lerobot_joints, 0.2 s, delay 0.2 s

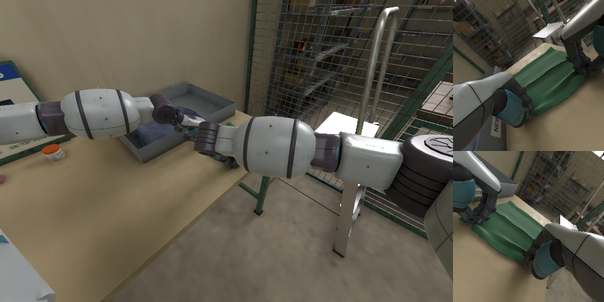R joints 115 0 -99 96 42 -92 106, 675 267 820, 8 0 -100, 99 -12 7, 0, tips 20 56 149, 27 67 153, 6 63 151. L joints 98 78 -79 106 73 -39 14, 723 444 820, 6 -2 -100, -95 32 -7, 0, tips 23 -58 149, 31 -67 153, 6 -65 152. Torso joints 365. Base. Head 29 41. Camera 230 40 1322, 66 36 -66, 48 -88 0
{"right_j1.pos": 115.1, "right_j2.pos": 0.2, "right_j3.pos": -99.4, "right_j4.pos": 96.0, "right_j5.pos": 42.0, "right_j6.pos": -92.0, "right_j7.pos": 106.4, "right_grip.pos": 0, "right_thumb_x.pos": 19.6, "right_thumb_y.pos": 56.1, "right_thumb_z.pos": 149.3, "right_index_x.pos": 27.4, "right_index_y.pos": 67.1, "right_index_z.pos": 153.4, "right_middle_x.pos": 5.9, "right_middle_y.pos": 63.0, "right_middle_z.pos": 151.2, "left_j1.pos": 98.0, "left_j2.pos": 78.5, "left_j3.pos": -78.9, "left_j4.pos": 105.5, "left_j5.pos": 73.2, "left_j6.pos": -39.1, "left_j7.pos": 13.6, "left_grip.pos": 0, "left_thumb_x.pos": 22.5, "left_thumb_y.pos": -58.4, "left_thumb_z.pos": 148.6, "left_index_x.pos": 31.2, "left_index_y.pos": -67.2, "left_index_z.pos": 153.1, "left_middle_x.pos": 6.2, "left_middle_y.pos": -65.3, "left_middle_z.pos": 151.6, "t1.pos": 364.7, "forward.pos": 0.0, "left.pos": 0.0, "turn_left.pos": 0.0, "pan.pos": 28.5, "tilt.pos": 41.3}

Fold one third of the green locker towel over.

{"right_j1.pos": 115.0, "right_j2.pos": 0.2, "right_j3.pos": -99.5, "right_j4.pos": 95.7, "right_j5.pos": 42.1, "right_j6.pos": -91.8, "right_j7.pos": 106.2, "right_grip.pos": 0, "right_thumb_x.pos": 24.6, "right_thumb_y.pos": 78.1, "right_thumb_z.pos": 139.3, "right_index_x.pos": 28.6, "right_index_y.pos": 46.7, "right_index_z.pos": 145.2, "right_middle_x.pos": 6.1, "right_middle_y.pos": 59.4, "right_middle_z.pos": 149.9, "left_j1.pos": 97.9, "left_j2.pos": 78.3, "left_j3.pos": -79.1, "left_j4.pos": 105.2, "left_j5.pos": 73.2, "left_j6.pos": -39.0, "left_j7.pos": 13.5, "left_grip.pos": 0, "left_thumb_x.pos": 25.0, "left_thumb_y.pos": -77.3, "left_thumb_z.pos": 139.5, "left_index_x.pos": 29.3, "left_index_y.pos": -49.9, "left_index_z.pos": 145.1, "left_middle_x.pos": 6.2, "left_middle_y.pos": -59.3, "left_middle_z.pos": 149.6, "t1.pos": 364.5, "forward.pos": -0.1, "left.pos": 0.0, "turn_left.pos": 0.0, "pan.pos": 28.5, "tilt.pos": 41.4}
